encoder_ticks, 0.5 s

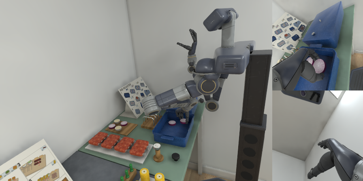R joints -35 18 24 133 -8 25 12, 334 -155 630, 66 13 74, -69 -27 67, 96, tips 15 -12 123, 21 106 124, 4 106 125, -13 107 122, -28 104 102. L joints 28 67 -128 125 10 -70 87, 291 9 52, 0 0 -100, -82 57 0, 49, tips 15 -14 124, 24 -78 125, 6 -79 125, -10 -43 56, -22 -42 51. Torso joints 685. Base. Camera -144 1003 694, 62 -72 -33, -78 -61 -13
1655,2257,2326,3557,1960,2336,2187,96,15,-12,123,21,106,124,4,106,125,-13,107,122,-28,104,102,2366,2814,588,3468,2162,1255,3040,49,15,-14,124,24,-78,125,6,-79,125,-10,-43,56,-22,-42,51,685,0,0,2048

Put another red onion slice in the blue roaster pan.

1655,2257,2326,3556,1960,2337,2187,96,15,-12,123,21,106,124,4,106,125,-13,107,122,-28,104,102,2374,2791,557,3436,2124,1279,3048,34,16,-29,122,23,-71,125,6,-72,124,-10,-43,55,-21,-41,51,685,0,0,2048
